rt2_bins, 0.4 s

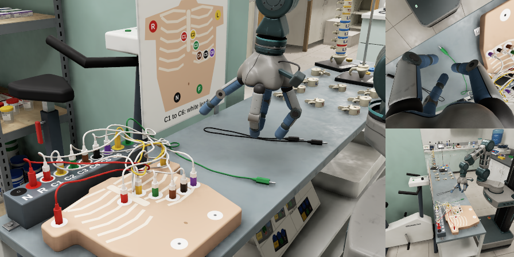R 429 -49 133, 8 3 -100, 94 32 8, 147, tips 0 -47 158, 18 0 158, 0 119 142, -18 0 157. Base. Camera 35 651 459, 58 -72 -39, -78 -63 0

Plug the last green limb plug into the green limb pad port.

0 128 128 86 128 128 128 21 128 128 128 128 128 128 128 128 128 128 128 128 128 128 128
